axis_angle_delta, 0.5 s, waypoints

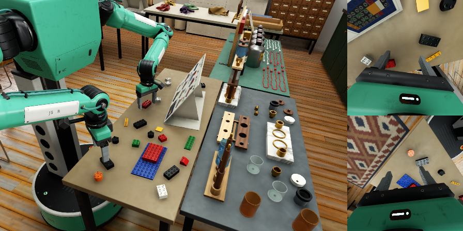R 417 -250 896, 0 -1 -100, -85 53 0, 77. L 353 210 802, 0 -1 -100, -40 -92 1, 82. Base. Camera 824 -685 1475, -27 76 -59, 92 38 8

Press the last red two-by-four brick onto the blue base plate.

right position: 0.0 0.0 0.0; rotation: -0.99 -0.17 0.00 0.1
left position: -5.1 8.7 -3.1; rotation: 0.01 0.03 1.00 16.5
base: 0.0 0.0 0.0
